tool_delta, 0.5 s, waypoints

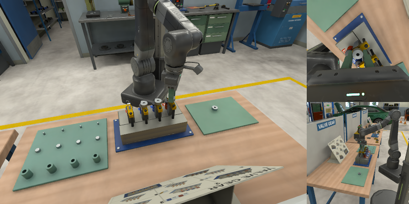R 72 393 517, 0 100 0, -29 0 -96, 29. Base. Camera 561, -1 63 78, 100 1 0

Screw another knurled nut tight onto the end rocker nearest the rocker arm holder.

R500500500500500564512 B500500500
